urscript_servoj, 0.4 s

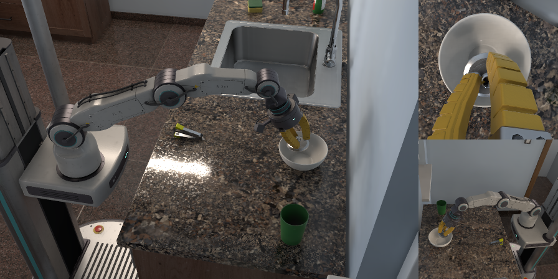R joints -11 61 34 58 -30, 736 137 100, 45 9 -89, 61 -76 23, 20. Torso joints 483. Camera 710 -963 1132, -16 70 -69, 98 20 -2
servoj([-0.1982, 1.0585, 0.5949, 1.0115, -0.5256])
rq_move(204)
set_torso([0.483])

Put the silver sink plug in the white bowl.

servoj([-0.1987, 1.1220, 0.5886, 0.9544, -0.5252])
rq_move(250)
